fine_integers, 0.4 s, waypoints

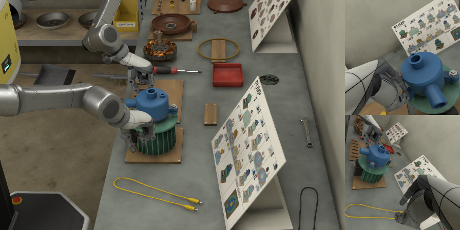R 582 -327 226, 0 0 -100, 71 70 0, 9, tips 16 32 134, 17 69 136, 7 47 81, -11 44 71. L 556 17 172, 2 -10 -99, -99 -14 0, 0, tips 17 -40 133, 21 -63 134, 7 -47 71, -11 -45 62. Base. Camera 798 -1569 1246, -7 80 -59, 100 6 -4
58187,-32749,22575,-12074,-28997,-57,934,1555,3250,13445,1651,6871,13560,713,4737,8055,-1102,4372,7101,55597,1671,17209,23188,-20139,1248,0,1692,-4014,13319,2127,-6288,13423,736,-4721,7089,-1119,-4519,6210,0,0,0

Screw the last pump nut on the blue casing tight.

58203,-32839,22531,-12075,-28995,-55,919,1542,3265,13442,1641,6858,13558,708,4742,8069,-1103,4385,7045,55665,1531,17339,21203,-21980,1218,0,1693,-3920,13319,1696,-6438,13433,737,-4721,7248,-1118,-4513,6355,-1,-4,-2
